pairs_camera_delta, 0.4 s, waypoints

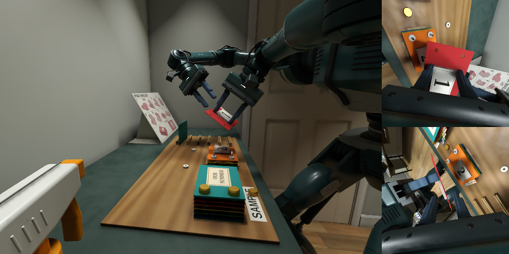R 64 -96 621, 57 78 -27, -56 60 57, 34. L 105 -39 557, -49 76 44, -74 -62 25, 50. Base. Camera 887, 0 -98 -21

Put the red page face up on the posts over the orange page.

R: position x=-19 y=+0 z=+38 rotation rx=+10.4 ry=+14.7 rz=+18.4 | L: position x=+1 y=+50 z=+18 rotation rx=-7.5 ry=-7.2 rz=-22.8 grip=-5
